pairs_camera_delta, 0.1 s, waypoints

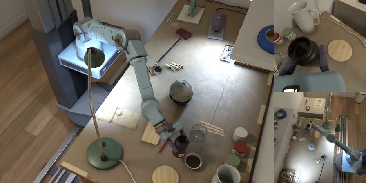R 159 233 1096, 53 83 -17, -80 42 -43, 56. Base. Camera 1100, -2 -65 -76

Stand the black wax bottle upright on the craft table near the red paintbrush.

position x=-17 y=-2 z=+37 rotation rx=+1.8 ry=+7.0 rz=+2.7 grip=-6 | base forward=+0 left=+0 turn_left=+0.0
